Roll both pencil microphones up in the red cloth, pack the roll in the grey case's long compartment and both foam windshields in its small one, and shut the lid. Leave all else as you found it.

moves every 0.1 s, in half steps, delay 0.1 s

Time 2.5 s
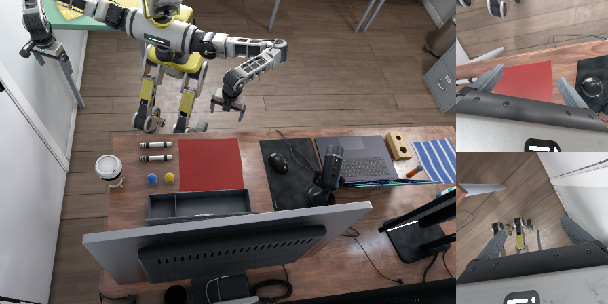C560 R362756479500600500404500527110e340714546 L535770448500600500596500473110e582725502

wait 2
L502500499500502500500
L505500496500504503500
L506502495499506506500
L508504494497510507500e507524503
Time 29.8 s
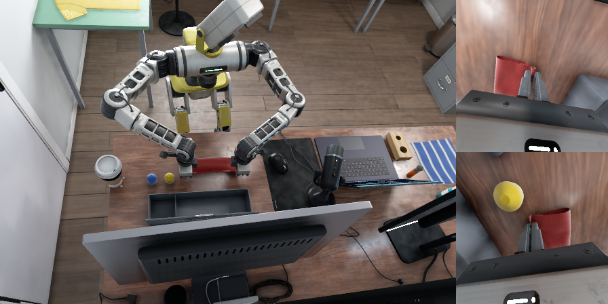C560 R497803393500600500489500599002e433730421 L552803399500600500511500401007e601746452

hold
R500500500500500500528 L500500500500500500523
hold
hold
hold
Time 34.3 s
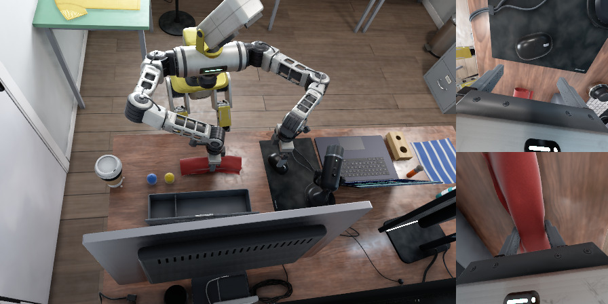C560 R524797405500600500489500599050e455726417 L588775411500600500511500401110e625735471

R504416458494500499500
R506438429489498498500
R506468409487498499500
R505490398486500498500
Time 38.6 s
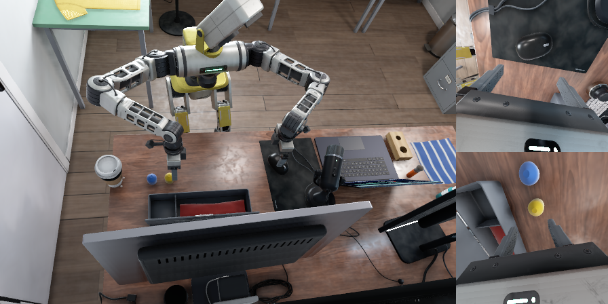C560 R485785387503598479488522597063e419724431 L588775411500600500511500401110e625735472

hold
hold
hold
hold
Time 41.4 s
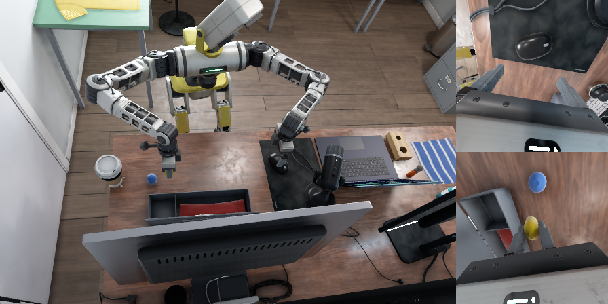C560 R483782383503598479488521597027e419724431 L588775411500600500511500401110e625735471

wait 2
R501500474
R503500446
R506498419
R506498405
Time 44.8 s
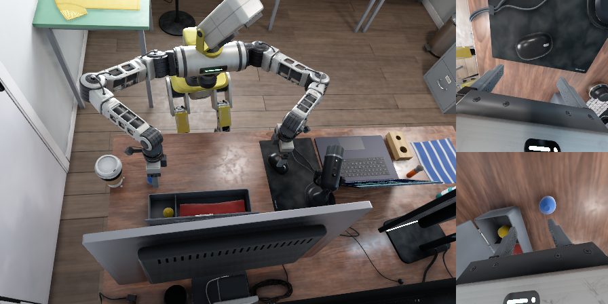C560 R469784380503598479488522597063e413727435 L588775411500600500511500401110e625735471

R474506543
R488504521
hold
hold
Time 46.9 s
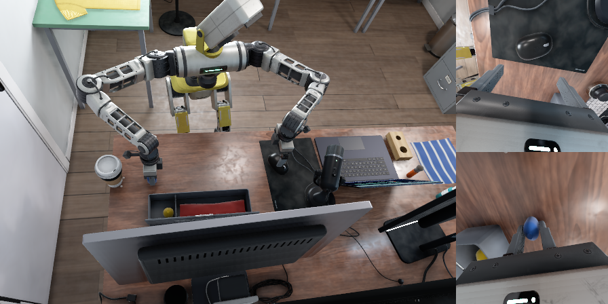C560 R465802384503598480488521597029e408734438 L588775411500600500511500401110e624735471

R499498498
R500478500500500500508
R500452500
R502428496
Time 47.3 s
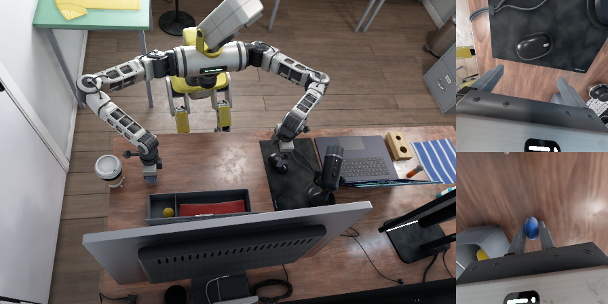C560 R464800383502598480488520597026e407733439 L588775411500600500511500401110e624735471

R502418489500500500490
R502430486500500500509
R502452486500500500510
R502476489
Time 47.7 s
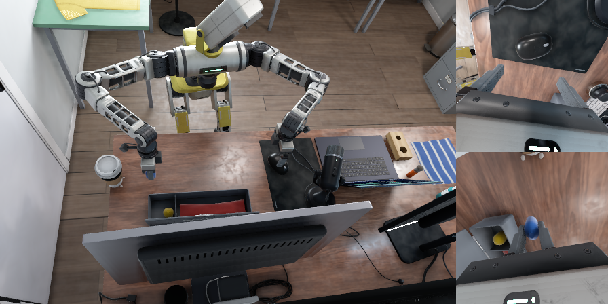C560 R465785382503598480488521597026e408729439 L588775411500600500511500401110e624735471

R501492494500500500490
hold
hold
hold
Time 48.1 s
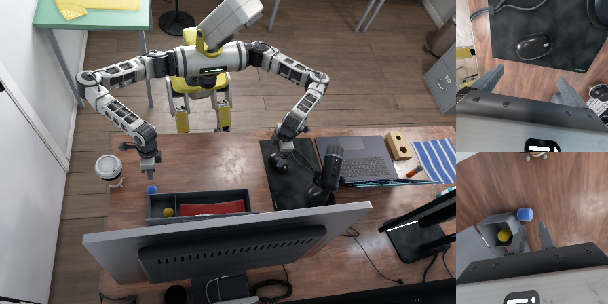C560 R465781380503598480488520597026e409728439 L588775411500600500511500401110e624735471

hold
hold
R500502500498492501537
R500502497500484503500
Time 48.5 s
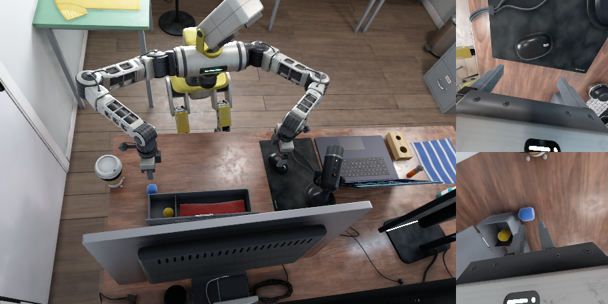C560 R465782380503598480488521597026e409728439 L588775411500600500511500401110e624735471

R500504497502476503500e503494498
R502504496504470505500
R501504494502466506500
R501504494502464506500
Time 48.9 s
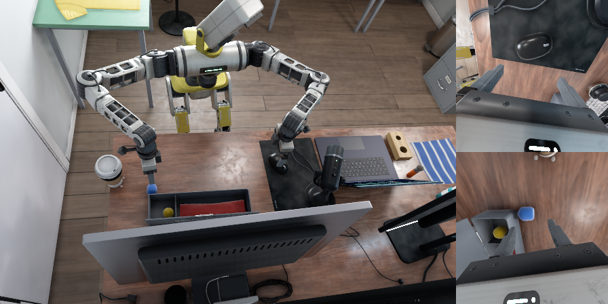C560 R465782380504598481471519594063e409728438 L588775411500600500511500401110e625735471

R502504496501462504500
R502504496501462504500
R499504496502464506500
R499504496502464506500
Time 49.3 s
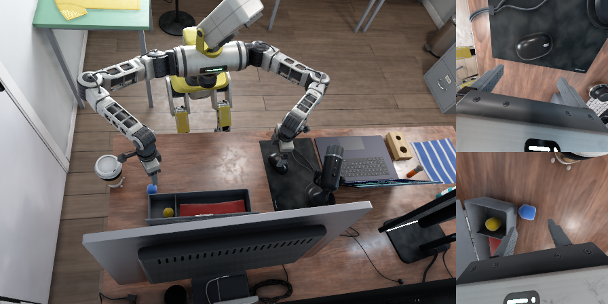C560 R465783379505598483446517582063e410729437 L588775411500600500511500401110e625735471

R501504494502464506500
R501504494502464506500
R501502494502464506500
R501504494502464503500
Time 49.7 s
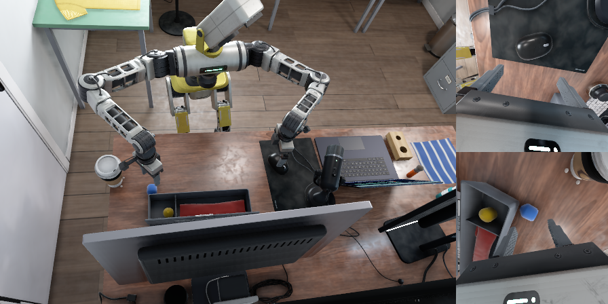C560 R465784378504599486425513565063e411729436 L588775411500600500511500401110e625735472

R501504494502464503500e506496495
R499504496502464506500
R499502496500464507500
R500504497502464506500
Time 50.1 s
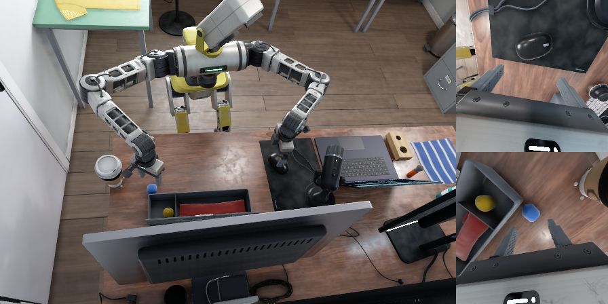C560 R465785376504599489410509542063e413729434 L588775411500600500511500401110e625735471

R501504494502464506500
R501504494502464506500
R499504496502462506500
R499504496502464503500
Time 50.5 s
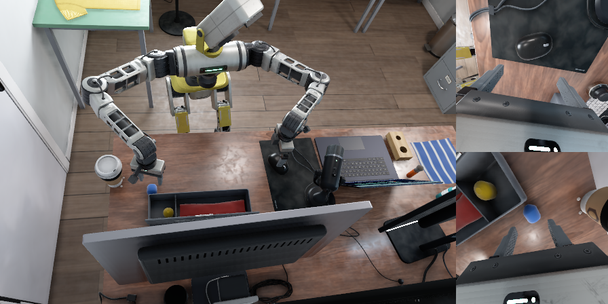C560 R466786375502600491401504516063e415729433 L588775411500600500511500401110e625735471

R501504494502470503500
R500502497501474504500
R500502497501482504500
R499502498501490502500
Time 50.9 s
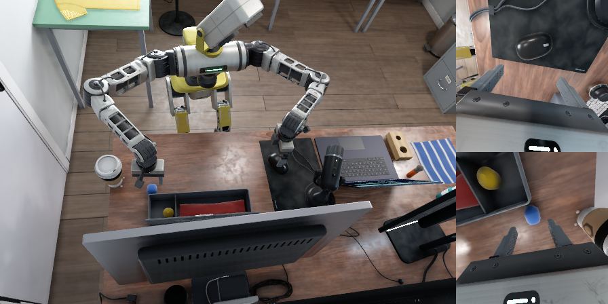C560 R466786374501600493400501492063e416730432 L588775411500600500511500401110e625735471

R500500500500496500500
R500500500
hold
hold
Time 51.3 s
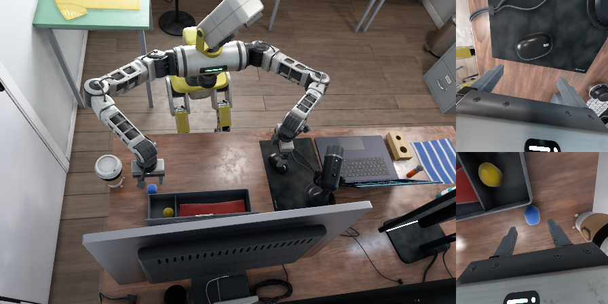C560 R466786374501600493401500488063e416730431 L588775411500600500511500401110e625735471

hold
R500524500e502500499
R499548498
R500558497
R499558498
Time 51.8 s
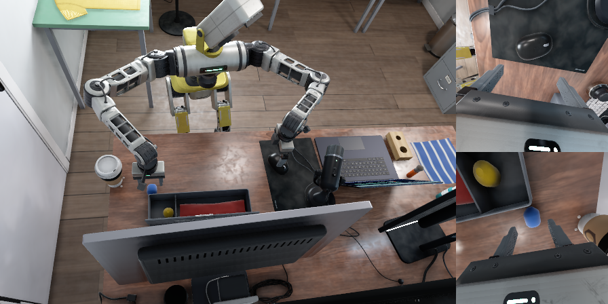C560 R466792374501600493401500488063e417730431 L588775411500600500511500401110e625735472

R499552498
R500542500500500500463
R500522497
hold
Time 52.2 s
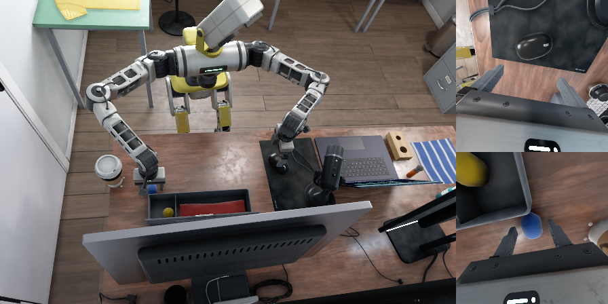C560 R465803374501600493401500488063e417735430 L588775411500600500511500401110e625735471

R500500497
R500500497
hold
hold
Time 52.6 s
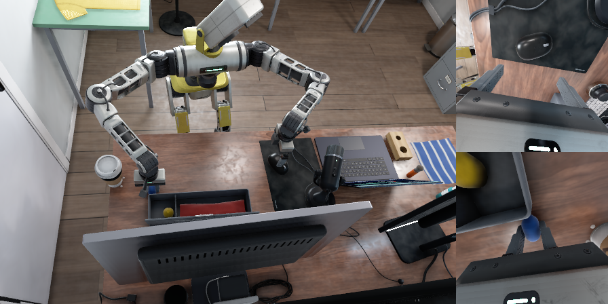C560 R466803373501600493401500488030e417735429 L588775411500600500511500401110e625735471

hold
hold
R501474502
R501448502
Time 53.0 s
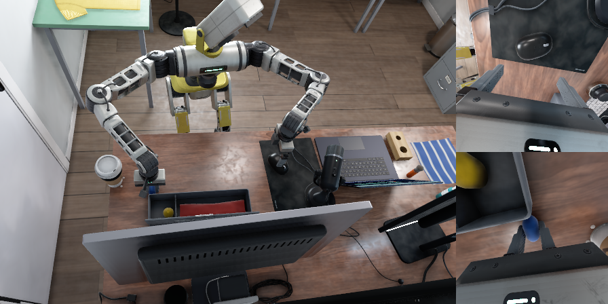C560 R466803373501600493401500488027e417735429 L588775411500600500511500401110e625735471

R503424500
R504418499
R506430498e508472501
R506452495e510476500
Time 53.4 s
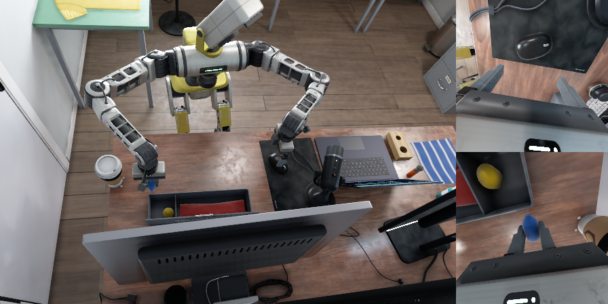C560 R466787373501600493401500488027e417731430 L588775411500600500511500401110e625735471

R505476496
R502492499
hold
R500500500
R502500496
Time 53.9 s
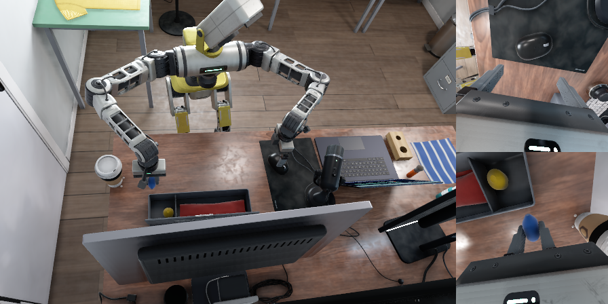C560 R467782373501600493401500488027e419727430 L588775411500600500511500401110e625735471

R515500477
R532500455
R545504436
R549514431
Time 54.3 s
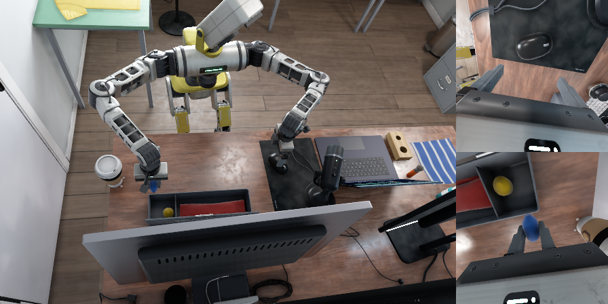C560 R470782368501600493401500488027e424727427 L588775411500600500511500401110e625735471

R534542451
R515568477
R503570493
R500556500
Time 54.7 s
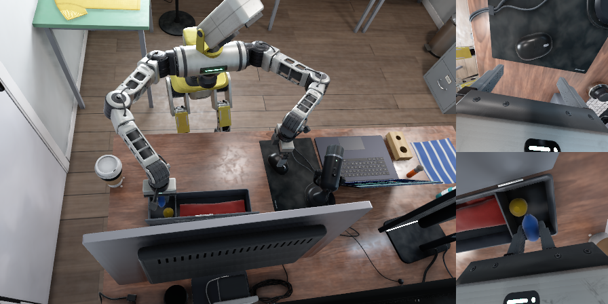C560 R477791357501600494401500488027e436732420 L588775411500600500511500401110e625735471

R500546500
R500538500
R500524500
hold
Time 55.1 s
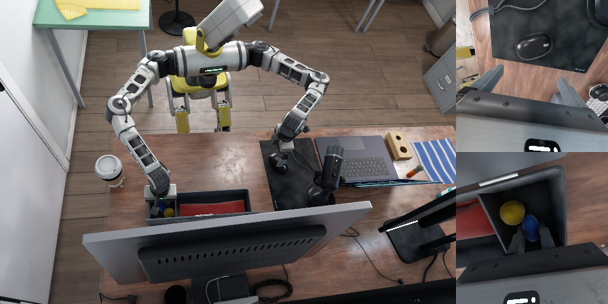C560 R477801357501600493401500488027e436736419 L588775411500600500511500401110e625735472

hold
R498500501500500500520
hold
hold
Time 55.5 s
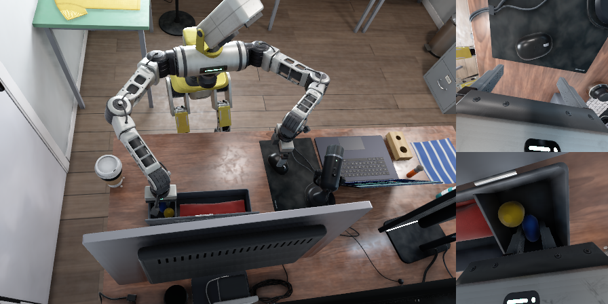C560 R477802357501600493401500488045e436737419 L588775411500600500511500401110e625735471

hold
R500496500e503490500
R500474500
R501446502
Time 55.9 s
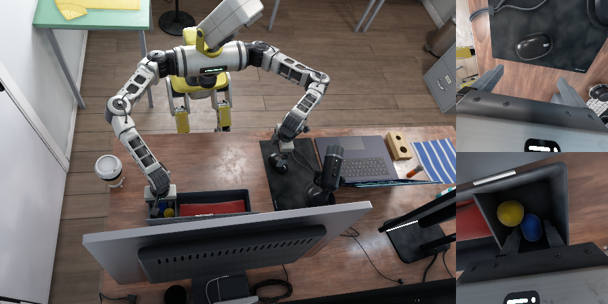C560 R477802357501600493401500488047e436736419 L588775411500600500511500401110e625735471

R500420503
R502408503500502500479
R512420499498512497500
R521442495495522494500
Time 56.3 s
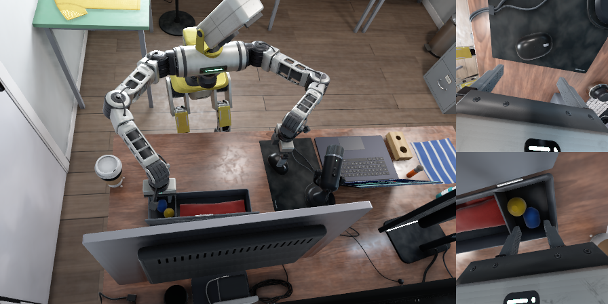C560 R477787358501600493401500488042e435729421 L588775411500600500511500401110e625735471

R526460491491528491500
R530468491490532490500
R530472491490534490500
R530472491491534491500
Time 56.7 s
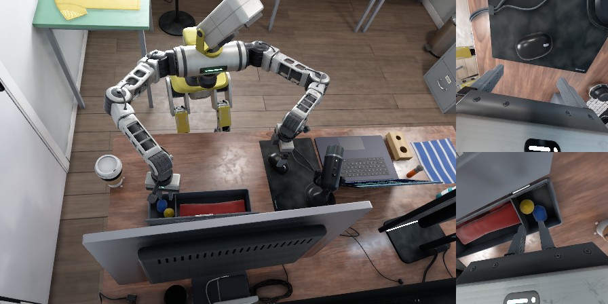C560 R483776356505599487400506508026e437725421 L588775411500600500511500401110e625735471

R530472491491534491500
R530470491490534490500
R530470491490532490500e513476505
R530470491490532490500e517478503
